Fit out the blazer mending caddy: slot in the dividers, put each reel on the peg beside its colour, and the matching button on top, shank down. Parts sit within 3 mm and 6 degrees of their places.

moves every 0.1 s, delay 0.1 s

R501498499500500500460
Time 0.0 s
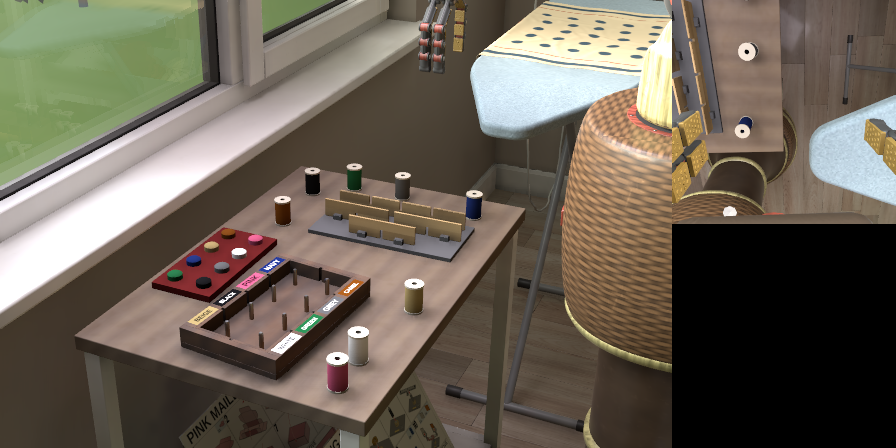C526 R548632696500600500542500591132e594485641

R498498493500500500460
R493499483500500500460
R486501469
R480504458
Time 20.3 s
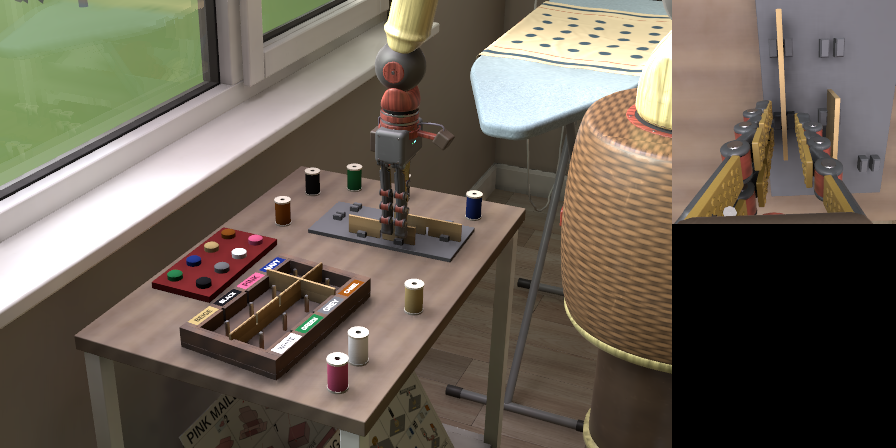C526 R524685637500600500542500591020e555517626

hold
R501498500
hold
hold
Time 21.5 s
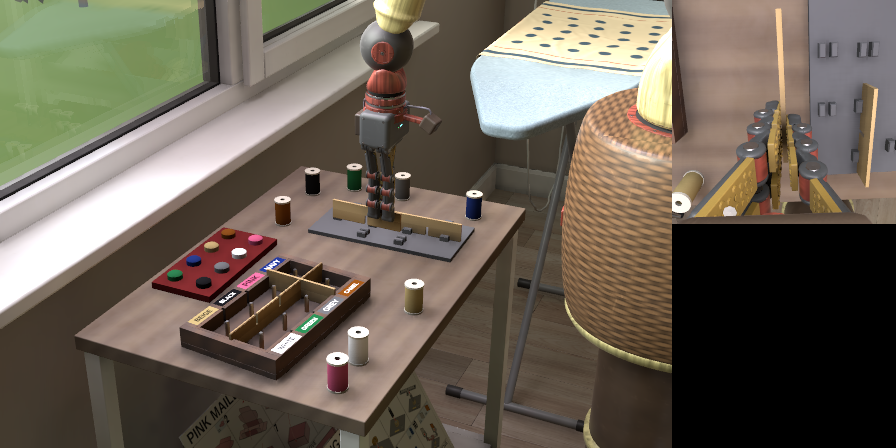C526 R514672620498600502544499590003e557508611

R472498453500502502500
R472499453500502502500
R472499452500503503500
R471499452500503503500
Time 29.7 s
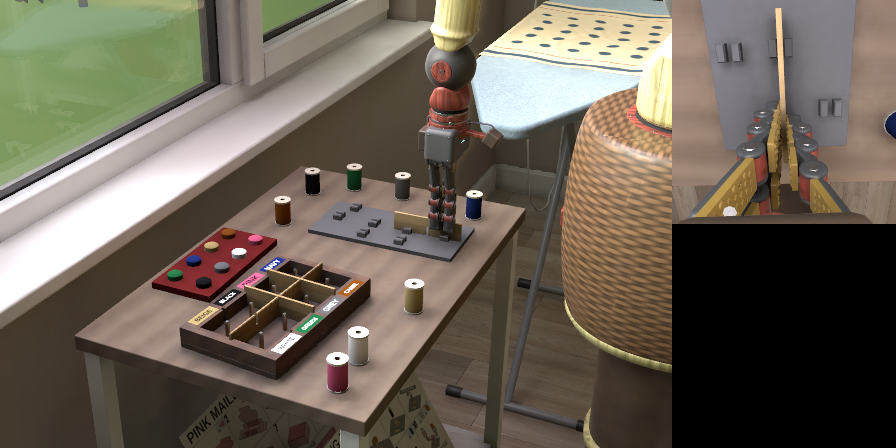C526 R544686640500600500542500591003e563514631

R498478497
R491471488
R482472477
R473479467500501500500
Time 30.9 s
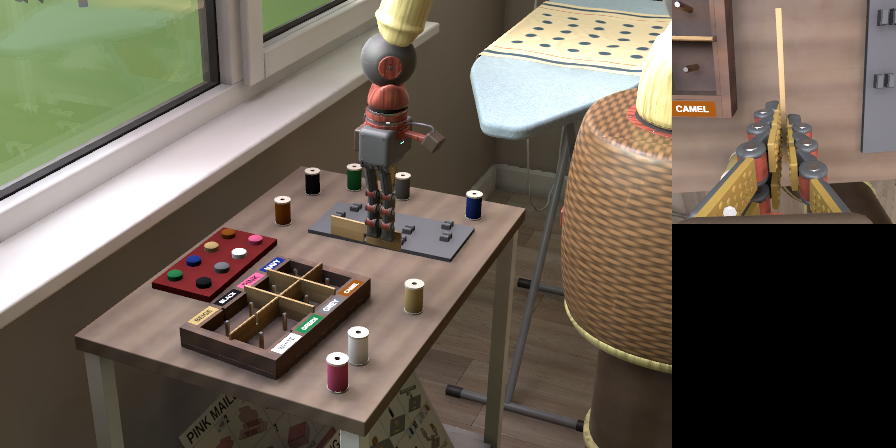C526 R513672602497600503547499589003e557508598

R466499458500502503500
R467499459
R467499459499501502500
R467498459500502502500
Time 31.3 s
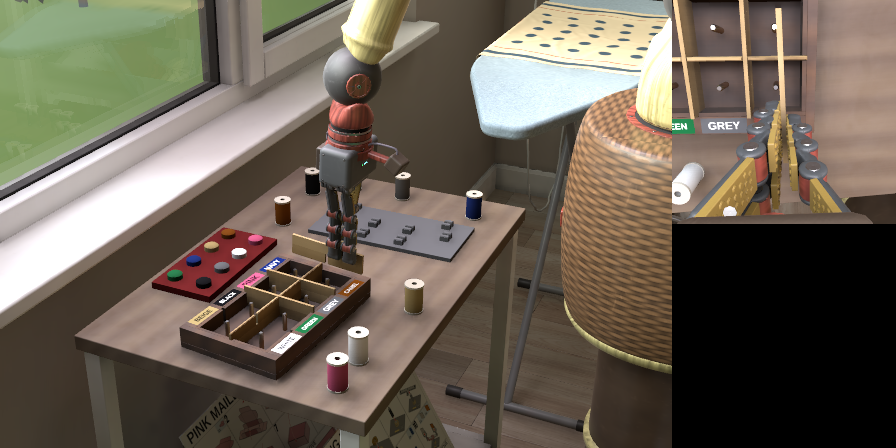C526 R498672584495600504548499588003e552513586

R467499460
R467498460500501502500
R469499462
R475500469
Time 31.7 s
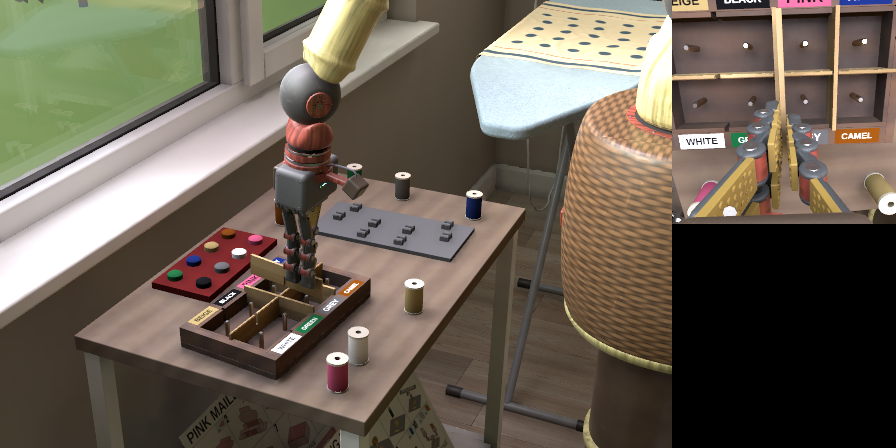C526 R481672564493600505550499586003e548519576

R483501478499501501500
R491503489
R498504496
R501502499
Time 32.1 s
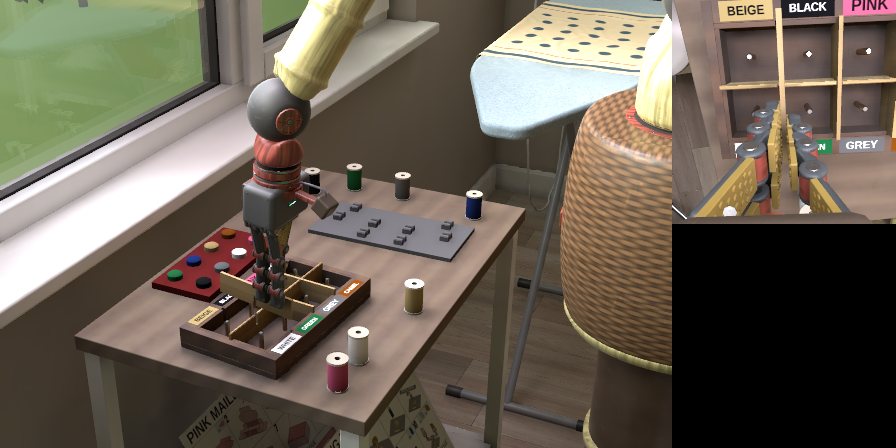C526 R476674557493600505551500586003e545524573

R501500500
hold
hold
R501499501
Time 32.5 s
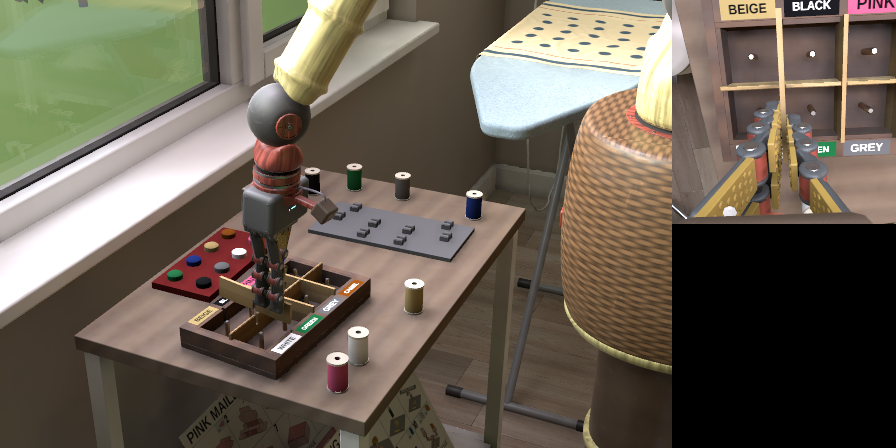C526 R476675557493600504551500586003e545524573

R502501501
R502506500
R502509500
R502508500
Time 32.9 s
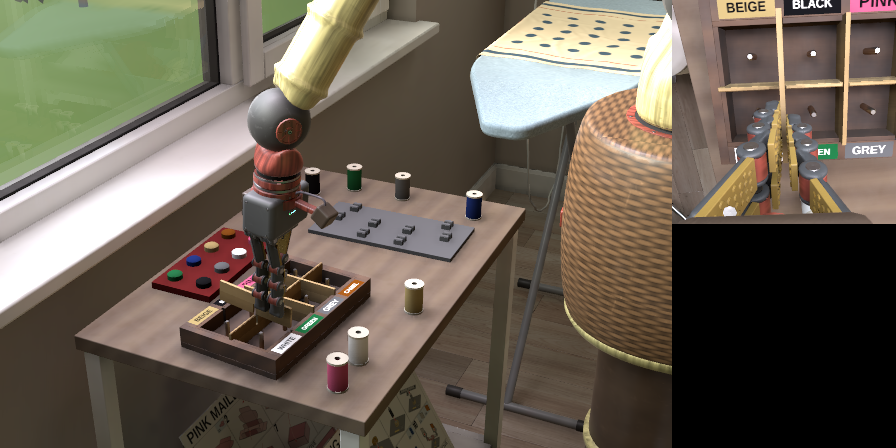C526 R476678557493600504551500586003e544526572

R502504500
R502503501499500498500
R501504501498500496500
R500507501497500495500
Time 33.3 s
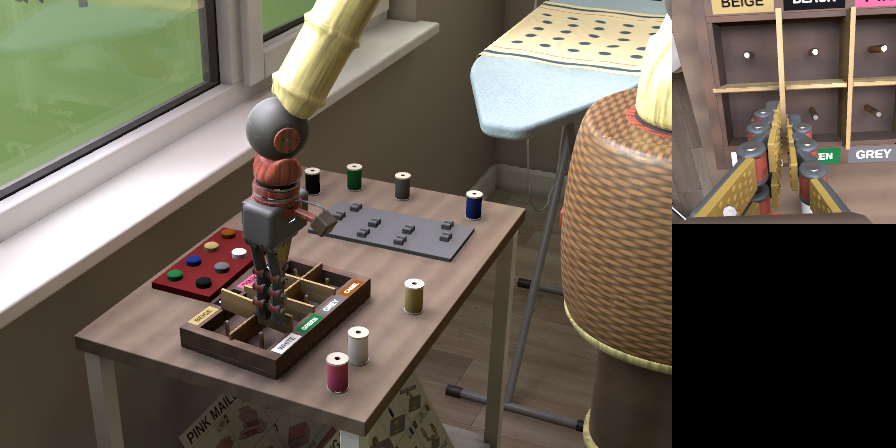C526 R476681557496600503551500586003e542529573

R500509502497500496500
R500507501
R501503501
R501500500
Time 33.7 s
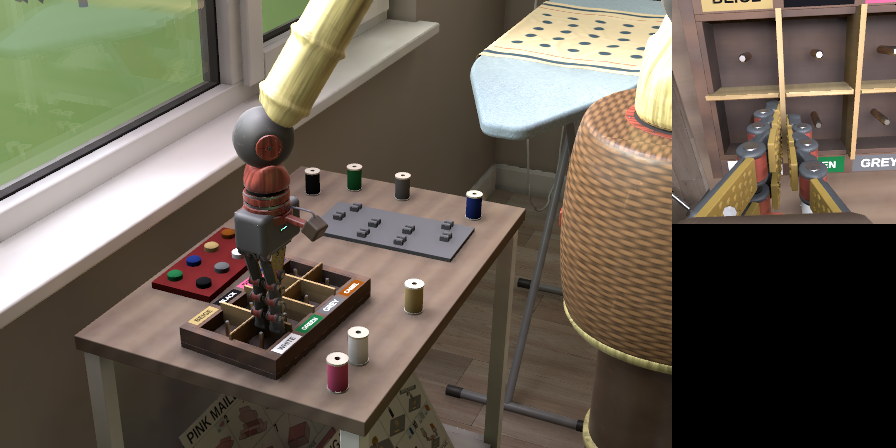C526 R476684557500600500551500586003e539532574

hold
hold
R501499501500500500514
hold
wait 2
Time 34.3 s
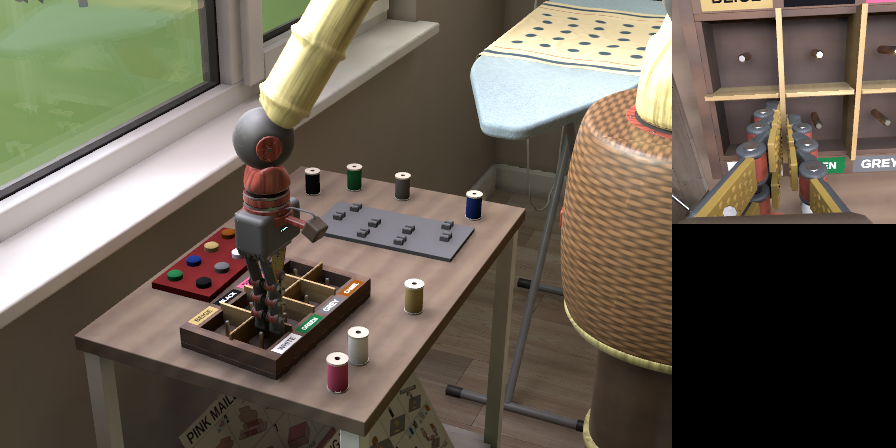C526 R476684557500600500551500586003e539533574

hold
R501497500
hold
Re490501498
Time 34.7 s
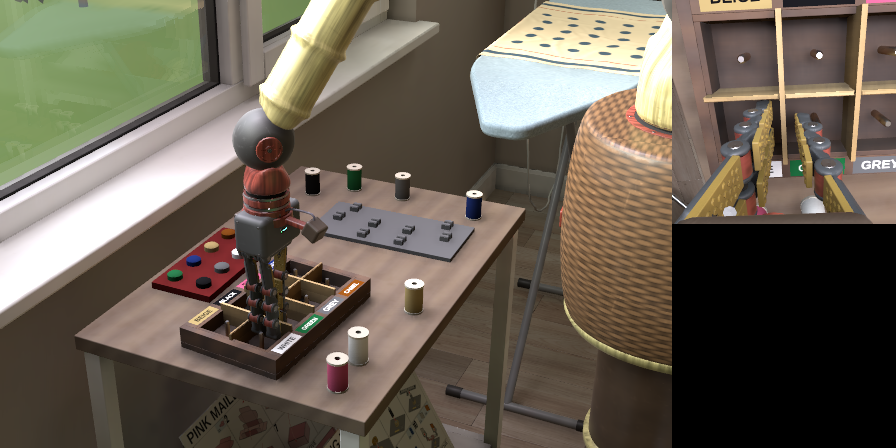C526 R476685557500600500551500586020e539533574

hold
hold
hold
hold
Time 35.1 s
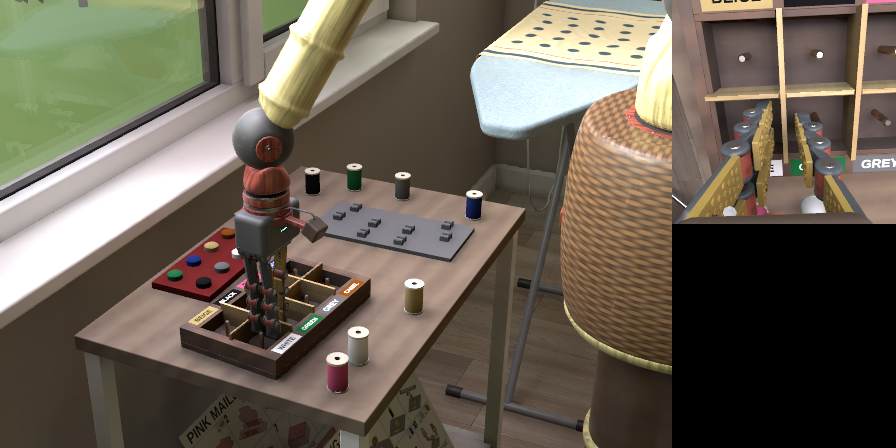C526 R476684557500600500551500586020e538532574

hold
hold
hold
R502498501
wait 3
R501489500
R503480500500500500524
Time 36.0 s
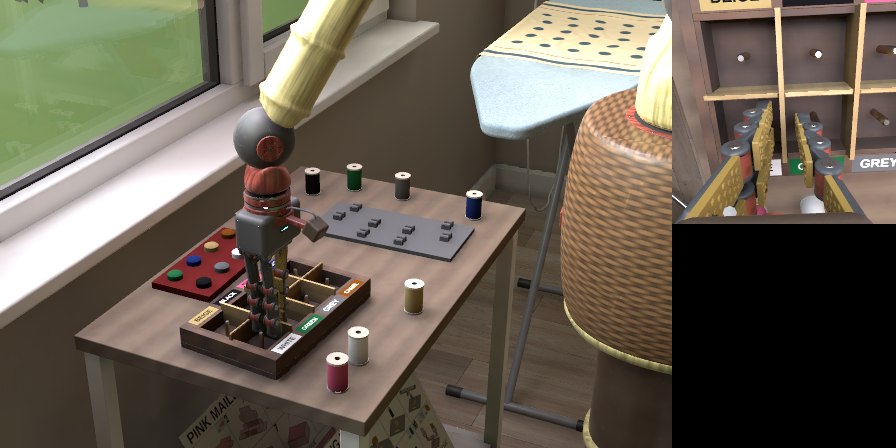C526 R476684558500600500551500586020e539531574

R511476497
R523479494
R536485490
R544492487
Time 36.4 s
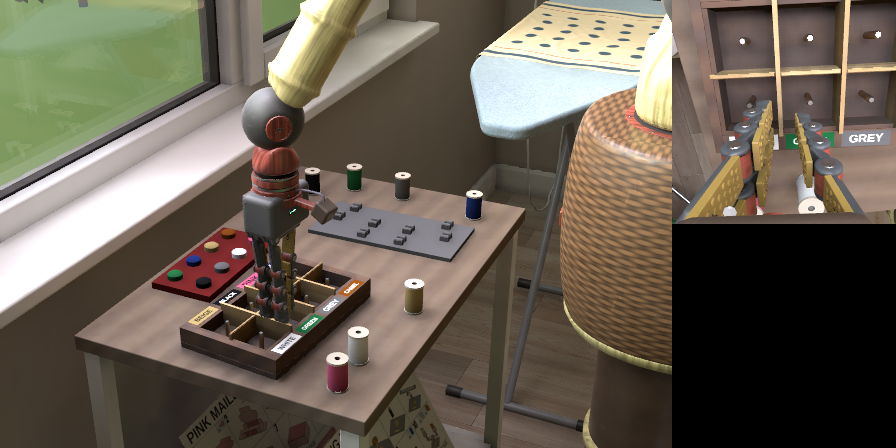C526 R482676556500600500551500586021e546521572

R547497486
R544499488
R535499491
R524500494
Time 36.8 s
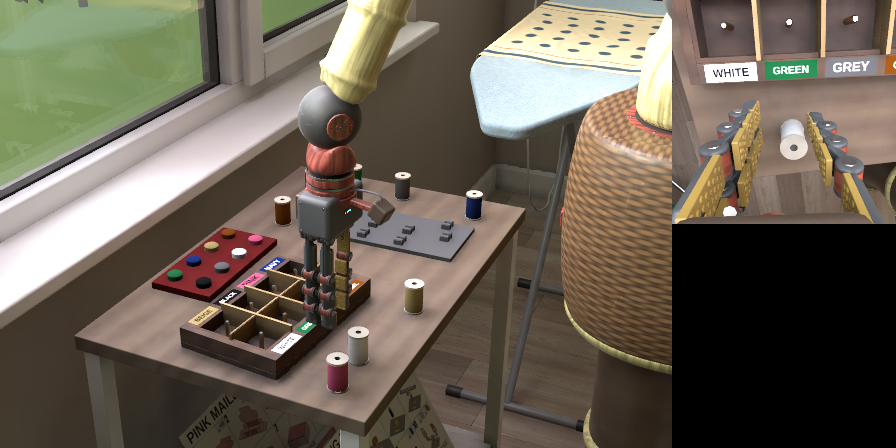C526 R501675550499600501551500586044e553515568

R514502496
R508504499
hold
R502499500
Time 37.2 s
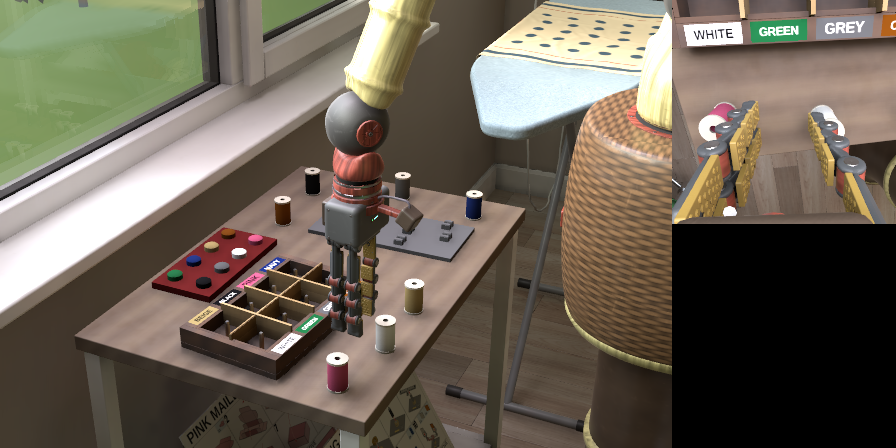C526 R506677548500600500551500586044e554516567

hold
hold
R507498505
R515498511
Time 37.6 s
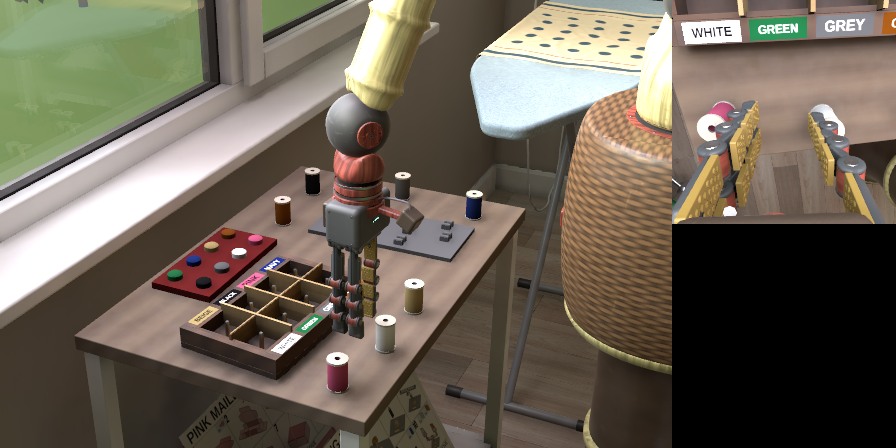C526 R507677548500600500551500586044e554515567

R522499516
R524502518
R518508514
R509511507500500500477
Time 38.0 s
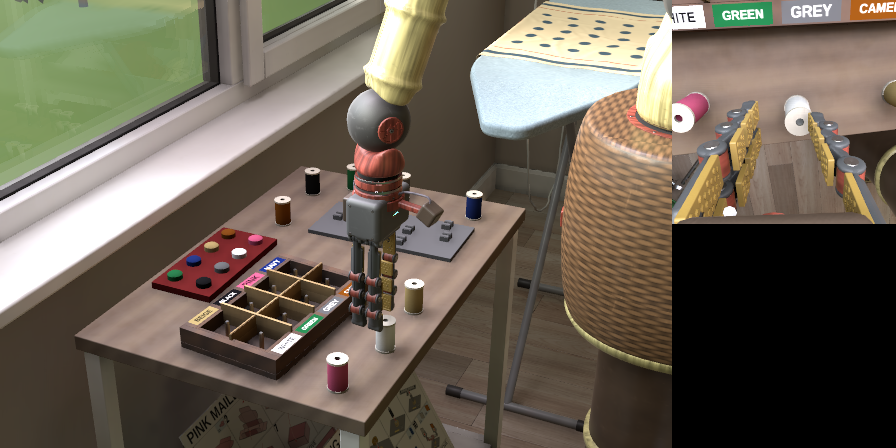C526 R515678555500600500551500586044e556514570

R504511502
R501507500
R501502500
hold
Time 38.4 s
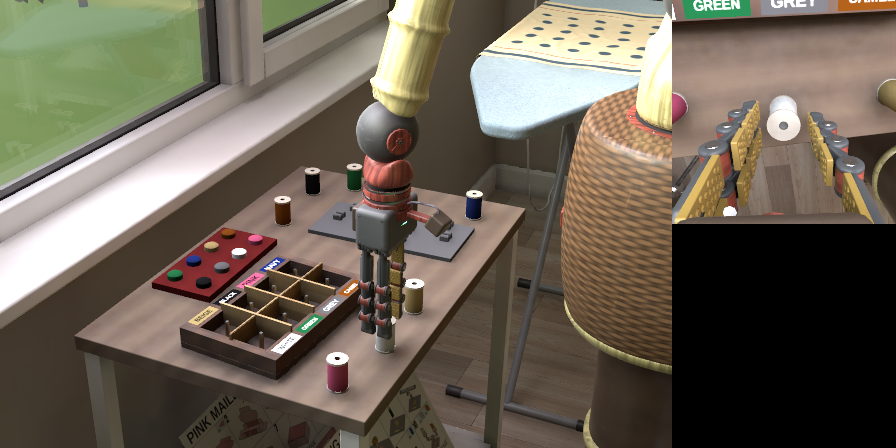C526 R516682556500600500551500586037e554516570

hold
hold
hold
R501498500500500500492
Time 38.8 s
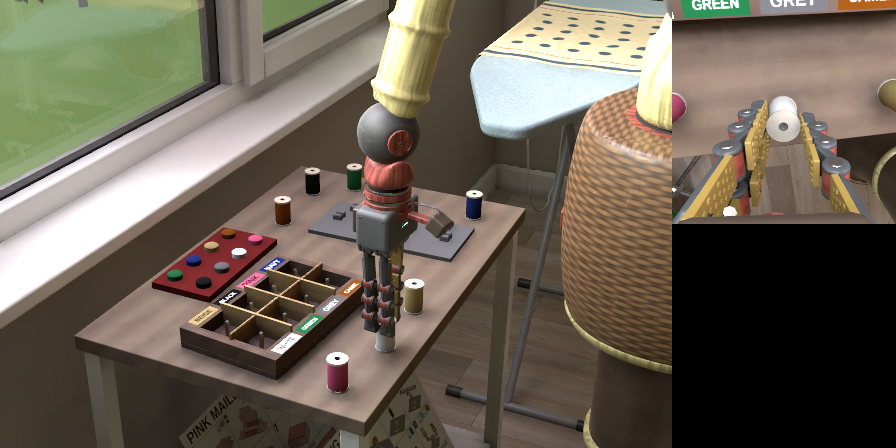C526 R516682556500600500551500586028e554516570

hold
hold
R500489501
R497480500
R485472499
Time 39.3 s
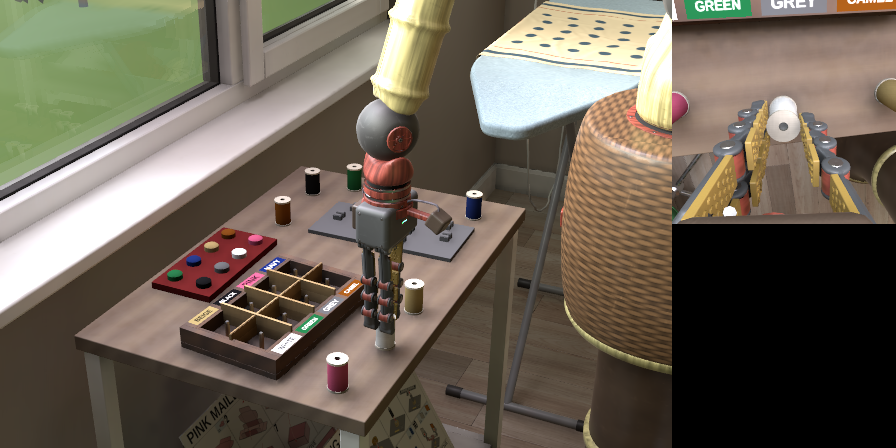C526 R516678556500600500551500586028e556513570

R474471498
R461476496
R455484495
R452490495
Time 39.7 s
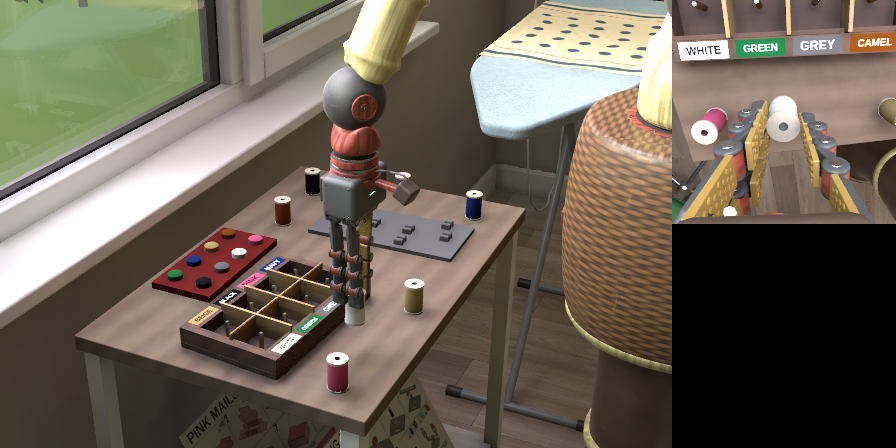C526 R500669554501600500551499586028e554512572

R452494495
R454496495
R457498496
R466499497
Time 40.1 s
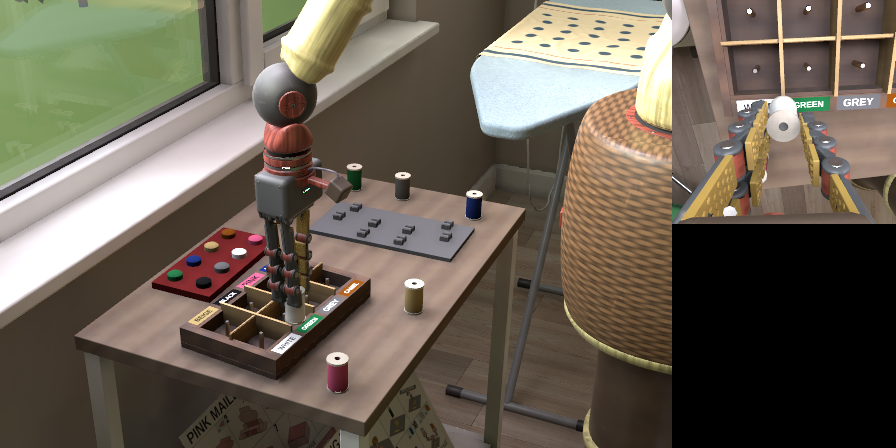C526 R479668552501600500551499586028e546519572

R476501498
R488503499
R496503500
R500502500
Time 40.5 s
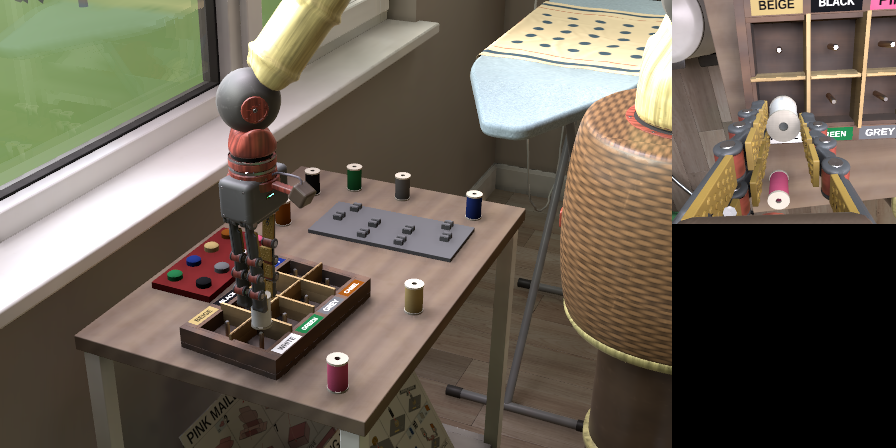C526 R472670551500600500551500586028e542524572

hold
hold
Re495501498
hold
